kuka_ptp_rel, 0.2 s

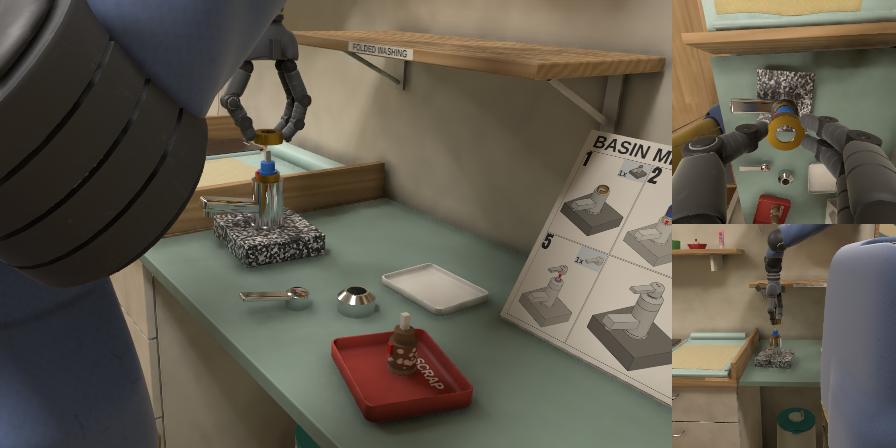R joints 134 -10 -117 95 -51 40 -146, 627 290 217, 0 0 -100, 96 -27 0, 39, tips 0 -31 176, 15 29 177, -15 32 178. Torso joints 642. Camera -50 -581 439, 66 67 -34, 72 -69 3

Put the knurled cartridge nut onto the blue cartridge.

PTP_REL {A1 -1.24, A2 -1.50, A3 -1.04, A4 -1.08, A5 -0.08, A6 -0.09, A7 -0.35}
GRIP(24.8)
